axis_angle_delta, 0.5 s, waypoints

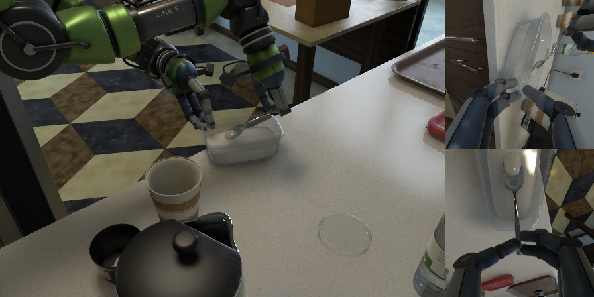R 544 52 94, 20 20 -96, -47 88 9, 0, tips 0 -8 129, 12 8 131, -12 8 130. L 406 42 59, 56 -62 -55, 37 -40 84, 4, tips 0 13 145, 12 -11 146, -12 -4 145. Camera 544 -625 534, -12 77 -63, 99 14 -2

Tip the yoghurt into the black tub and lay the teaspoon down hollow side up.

right position: 0.0 0.1 -1.6; rotation: -0.45 0.89 0.04 21.4; thumb: 0.0 0.4 -0.3; index: 0.0 -0.3 -0.2; middle: 0.0 -0.3 -0.1
left position: 0.1 0.0 -0.1; gripper: 0.0; thumb: 0.0 -0.6 -0.1; index: 0.0 0.3 -0.1; middle: 0.0 0.1 0.0
